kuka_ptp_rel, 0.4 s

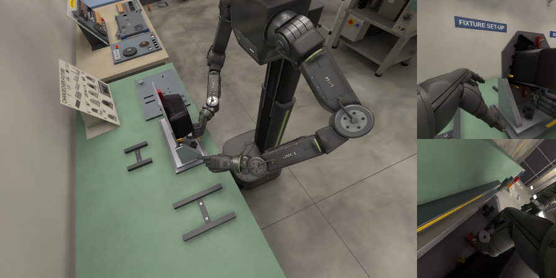R joints 17 10 -68 83 -73 -28 -1, 481 110 961, 100 0 -1, 0 98 -17, 14, tips 13 20 104, 13 56 105, 6 38 52, -8 36 47, -18 35 43. L joints -21 68 -11 101 0 24 95, 444 312 1033, 30 -73 -62, -89 2 -45, 61, tips 13 11 103, 13 -89 104, 6 -37 63, -8 -34 55, -18 -33 50. Torso joints 893. Base. Camera 522 691 1701, -13 -56 -82, -92 38 -11

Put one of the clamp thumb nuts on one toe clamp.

R: PTP_REL {A1 1.75, A2 0.54, A3 -0.01, A4 -1.38, A5 0.24, A6 3.47, A7 1.73}
R: GRIP(0.0)
